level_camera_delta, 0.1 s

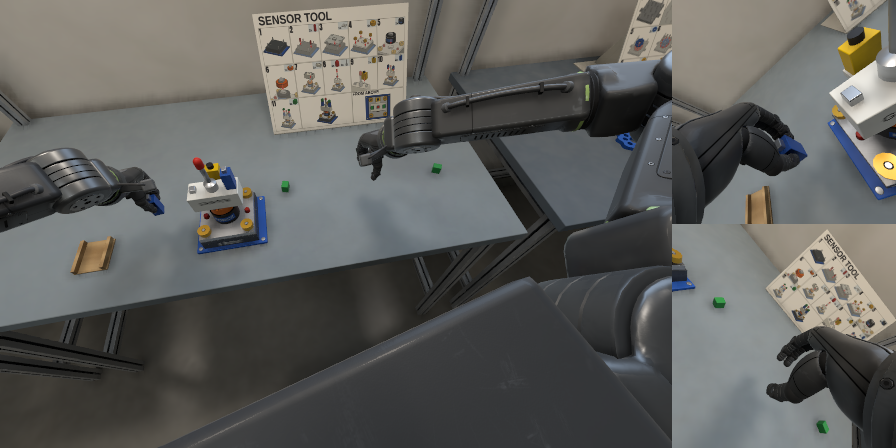R 72 451 433, 0 100 0, -38 0 93, 33, tips 12 16 105, 19 62 106, 5 62 106, -8 33 56, -18 33 50. L -382 465 351, 0 100 0, 32 0 -95, 17, tips 13 -24 104, 20 -53 105, 6 -53 105, -9 -36 47, -18 -35 43. Base. Head -23 57. Camera 583, 0 84 54, 100 0 0

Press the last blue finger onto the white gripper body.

R500500500500500500501t500500500i500500500r500500499l501500499 L500500500500500500485t503479493i498510497m499509496r500501500l500500500 B488461520
